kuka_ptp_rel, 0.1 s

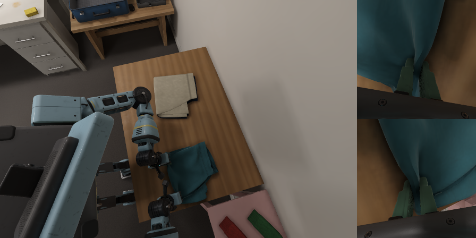R joints 101 44 -104 128 42 -71 0, 430 -139 800, 39 12 -91, 92 5 40, 11. L joints 87 24 -91 121 36 -89 9, 411 26 801, 41 -11 -90, -91 -6 -41, 11. Torso joints 411. Base. Camera 446 -76 1763, 8 34 -94, 98 -21 0

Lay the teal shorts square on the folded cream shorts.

R: PTP_REL {A1 0.79, A2 0.21, A3 0.66, A4 0.56, A5 0.95, A6 -0.61, A7 -0.27}
R: GRIP(5.6)
L: PTP_REL {A1 0.71, A2 -0.06, A3 0.61, A4 0.57, A5 0.63, A6 -0.90, A7 -0.10}
L: GRIP(5.8)
